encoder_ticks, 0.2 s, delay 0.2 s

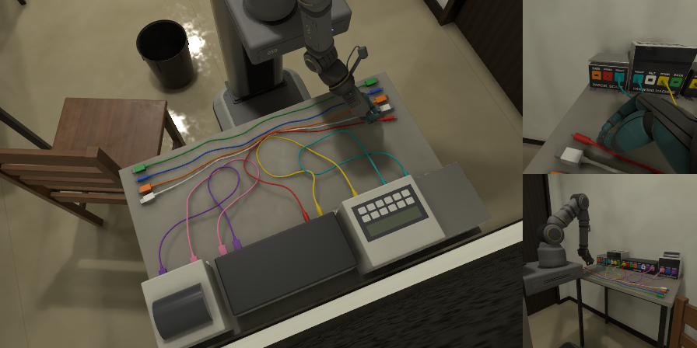R joints 6 37 13 140 -19 -47 48, 427 142 48, 15 65 -74, 97 -23 0, 0, tips 13 34 102, 14 45 103, 5 36 59. Torso joints 576. Base. Camera 805 -277 974, -34 8 -94, 37 93 -5
2120,2473,2200,3640,1828,1509,2597,0,13,34,102,14,45,103,5,36,59,576,0,0,2048

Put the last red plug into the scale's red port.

2097,2499,2204,3620,1861,1505,2581,6,13,26,104,13,52,106,5,37,62,576,0,0,2048
